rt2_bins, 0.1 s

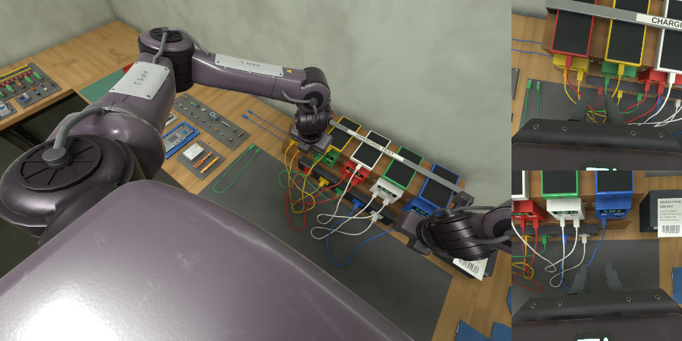R 477 -168 1018, 34 2 -94, 5 -100 0, 28. L 553 173 1019, 36 2 -93, 6 -100 0, 28. Base. Camera 110 36 1586, 40 33 -85, 63 -78 -1

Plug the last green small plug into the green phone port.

0 128 128 128 128 128 128 191 128 128 128 128 128 128 189 128 141 128
